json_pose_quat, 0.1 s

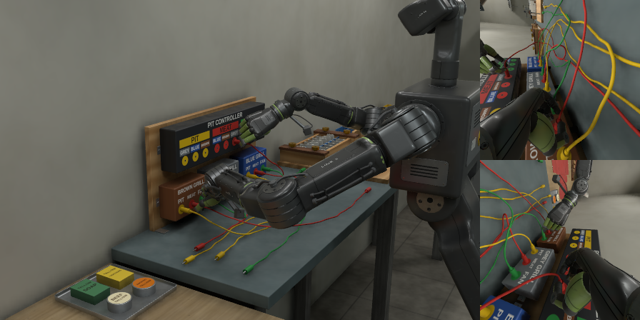R 630 -50 200, 74 1 -67, -1 100 0, 7, tips 18 31 107, 18 62 108, 7 44 74, -10 41 64, -22 39 58. L 632 182 58, 74 0 -67, 0 100 0, 6, tips 18 -31 106, 18 -62 108, 6 -43 73, -10 -40 65, -22 -40 58. Base. Camera -276 1438 653, 50 -82 -28, -85 -52 0
{"right": {"position": [0.630, -0.050, 0.200], "rotation": [0.403, -0.003, 0.915, 0.002], "gripper": 0.007, "thumb": [0.018, 0.031, 0.107], "index": [0.018, 0.062, 0.108], "middle": [0.007, 0.044, 0.074], "ring": [-0.010, 0.041, 0.064], "little": [-0.022, 0.039, 0.058]}, "left": {"position": [0.632, 0.182, 0.058], "rotation": [0.406, -0.001, 0.914, 0.000], "gripper": 0.006, "thumb": [0.018, -0.031, 0.106], "index": [0.018, -0.062, 0.108], "middle": [0.006, -0.043, 0.073], "ring": [-0.010, -0.040, 0.065], "little": [-0.022, -0.040, 0.058]}, "base": [0.000, 0.000, 0.000]}

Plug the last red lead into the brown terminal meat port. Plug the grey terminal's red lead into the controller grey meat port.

{"right": {"position": [0.630, -0.050, 0.201], "rotation": [0.402, -0.003, 0.916, 0.003], "thumb": [0.019, 0.031, 0.107], "middle": [0.007, 0.044, 0.073], "ring": [-0.010, 0.041, 0.065], "little": [-0.022, 0.039, 0.059]}, "left": {"position": [0.631, 0.182, 0.059], "thumb": [0.017, -0.031, 0.106], "index": [0.018, -0.061, 0.108], "ring": [-0.010, -0.041, 0.066], "little": [-0.021, -0.040, 0.059]}}
